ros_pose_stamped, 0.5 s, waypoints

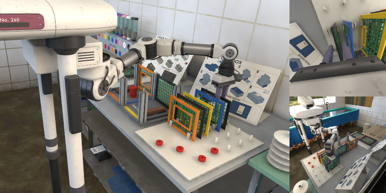R 817 -130 945, 0 0 -100, -100 0 0, 29. Base. Camera -85 -803 1405, 53 75 -41, 83 -55 6
pose: {position: {x: 0.8174, y: -0.1297, z: 0.9450}, orientation: {x: -0.709, y: 0.705, z: 0.000, w: 0.001}}
gripper: {position: 0.0291}
base: {forward: 0.0000, left: 0.0000, turn_left: 0.000}

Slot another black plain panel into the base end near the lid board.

pose: {position: {x: 0.8167, y: -0.1299, z: 0.9292}, orientation: {x: -0.709, y: 0.705, z: 0.003, w: 0.000}}
gripper: {position: 0.0001}
base: {forward: -0.0001, left: 0.0003, turn_left: 0.000}
